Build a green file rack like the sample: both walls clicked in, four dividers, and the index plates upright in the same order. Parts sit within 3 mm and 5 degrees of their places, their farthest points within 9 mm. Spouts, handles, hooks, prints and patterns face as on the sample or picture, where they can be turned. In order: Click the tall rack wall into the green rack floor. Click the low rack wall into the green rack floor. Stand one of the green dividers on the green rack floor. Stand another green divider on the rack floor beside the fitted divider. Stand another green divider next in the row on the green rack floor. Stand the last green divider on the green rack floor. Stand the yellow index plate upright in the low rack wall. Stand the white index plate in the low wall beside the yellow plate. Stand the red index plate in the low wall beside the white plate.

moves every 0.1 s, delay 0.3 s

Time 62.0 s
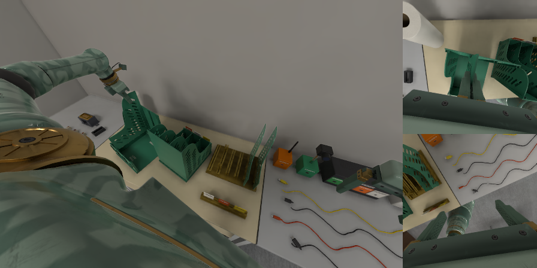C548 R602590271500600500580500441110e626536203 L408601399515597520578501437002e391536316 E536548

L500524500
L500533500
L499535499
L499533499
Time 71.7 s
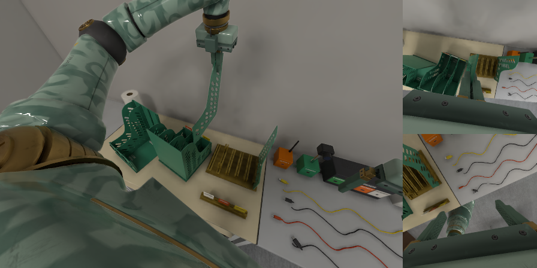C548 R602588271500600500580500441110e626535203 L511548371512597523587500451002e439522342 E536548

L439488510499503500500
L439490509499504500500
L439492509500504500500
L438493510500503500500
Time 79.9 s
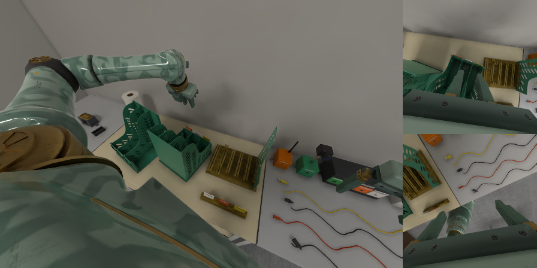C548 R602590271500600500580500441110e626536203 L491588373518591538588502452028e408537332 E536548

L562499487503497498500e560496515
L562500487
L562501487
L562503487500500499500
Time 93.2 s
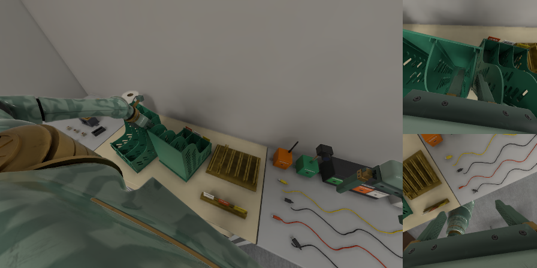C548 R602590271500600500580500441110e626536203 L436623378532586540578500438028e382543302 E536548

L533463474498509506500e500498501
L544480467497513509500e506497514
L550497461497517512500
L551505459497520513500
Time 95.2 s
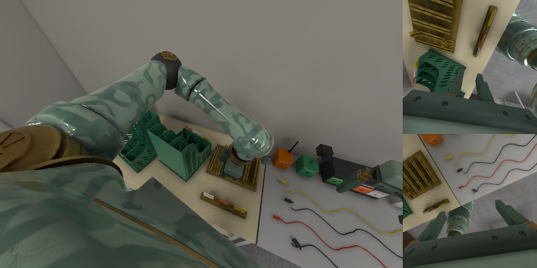C548 R602590271500600500580500441110e626536203 L522617305478597511464503407028e480538339 E536548

L524555481
L516555488
L509551493
L504540497
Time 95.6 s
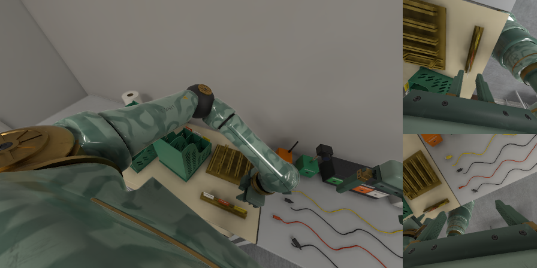C548 R602590271500600500580500441110e626536203 L538636291476596512460501408028e498555326 E536548

L502528500
L501515501
hold
L499500501
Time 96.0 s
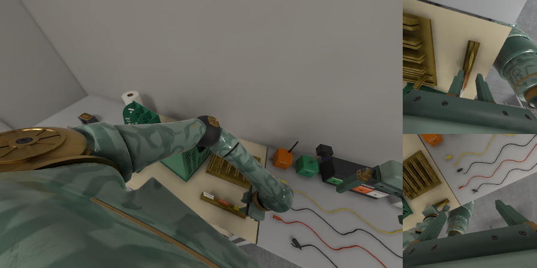C548 R602590271500600500580500441110e626536203 L543657287476596511460501408028e502570315 E536548

hold
L499501500
L500507501
L500514501501499500500
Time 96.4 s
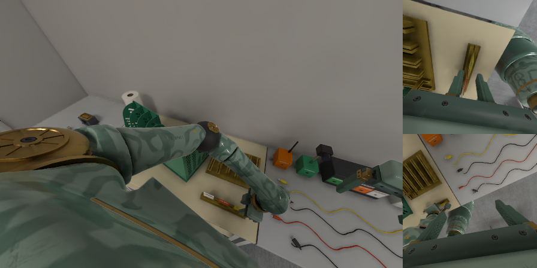C548 R602590271500600500580500441110e626536203 L543661287477597511460501408028e501573314 E536548

L500517501
L500515501
L500508500
L500502500
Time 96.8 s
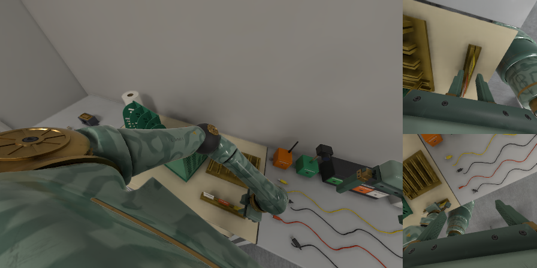C548 R602590271500600500580500441110e626536203 L543664288477597512461502408028e501575312 E536548

hold
L500500499500500500472
hold
hold
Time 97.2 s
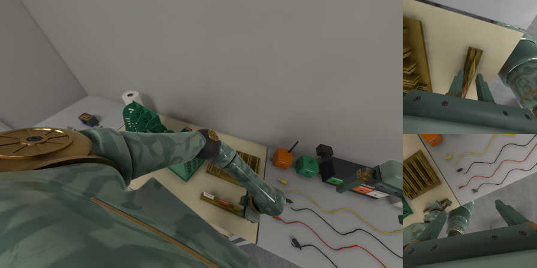C548 R602590271500600500580500441110e626536203 L544668288477597512461502408028e501578310 E536548

hold
L500498501
L500490501
L500481501
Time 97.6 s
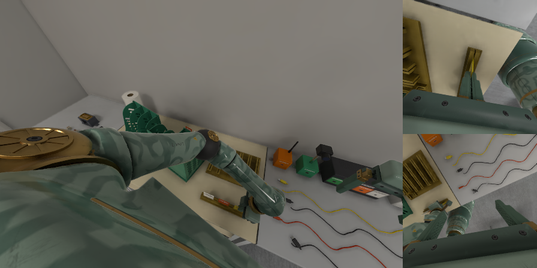C548 R602590271500600500580500441110e626536203 L544668288477597512461502408001e501578310 E536548

L500478501
L500480500
L499488500
hold
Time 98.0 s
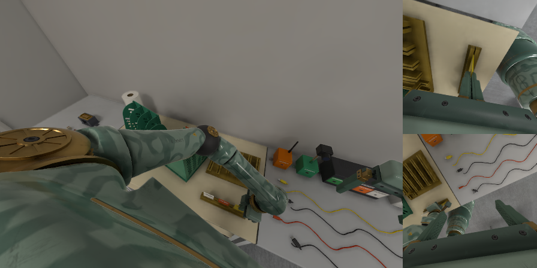C548 R602590271500600500580500441110e626536203 L544663288477597512461502408001e501575312 E536548

L500499500
hold
L500498500
L499489500
L498477500
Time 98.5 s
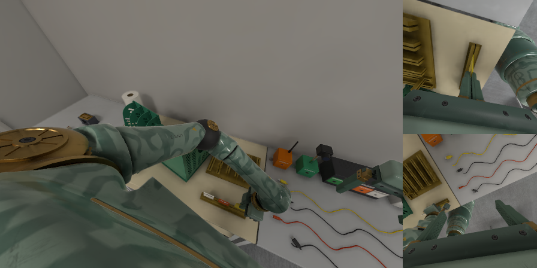C548 R602590271500600500580500441110e626536203 L543659288477597512461502408001e501572315 E536548

L496462501
L493450503
L488443506
L482440509
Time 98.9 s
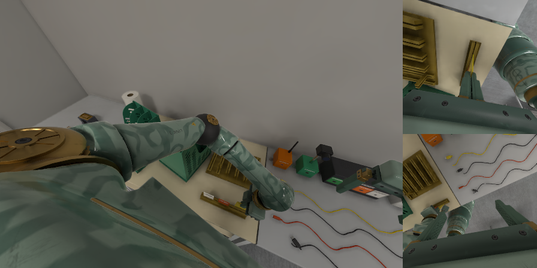C548 R602590271500600500580500441110e626536203 L543652288477597512461502408001e501569317 E536548

L475441513
L469445517
L463450521
L458457525
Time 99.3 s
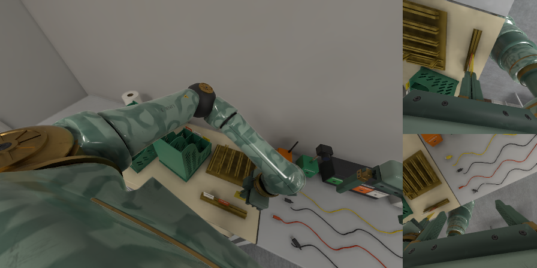C548 R602590271500600500580500441110e626536203 L537627291478597512461503408001e498551327 E536548

L454463529
L452469532e439478517
L450474535
L448479537
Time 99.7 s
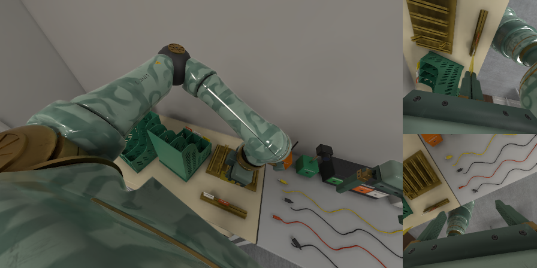C548 R602590271499600500580500441110e626536203 L520606301478597512461503408001e483532338 E536548

L447484538
L446488537500501501500
L445491536500502501500
L444494535500502501500
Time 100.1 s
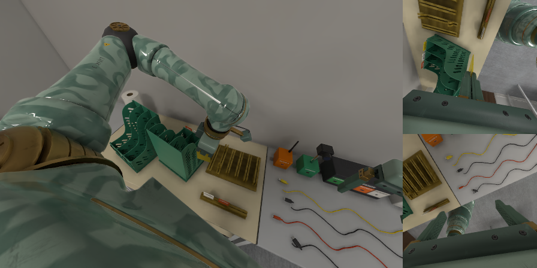C548 R602589271500600500580500441110e626535203 L499594317478597512461502408001e453523343 E536548

L442497533500503502500
L440500531500504502500
L439501528500504501500
L438502525501504501500
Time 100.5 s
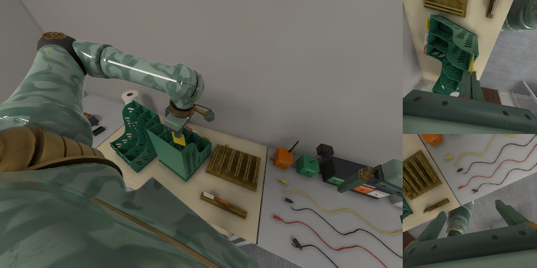C548 R602589271500600500580500441110e626535203 L475591333478597512458502409001e419526337 E536548

L437505522501505502500
L436506520500505502500
L435508518500505501500
L435510516500505501500
